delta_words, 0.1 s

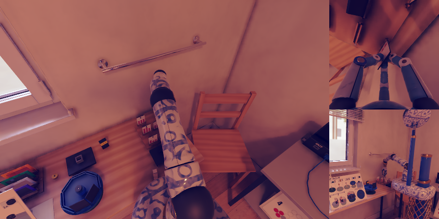R -26 734 723, 0 100 -1, -51 1 86, 0, tips 0 -9 146, 5 4 146, -6 4 146. Base. Head -29 46. Camera 1549, 0 72 69, 100 0 0

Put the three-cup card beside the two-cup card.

R right 1 up 32 near 4 tipaway 3 tipleft 2 open 20t500520488i475485479m524486480 B500500500
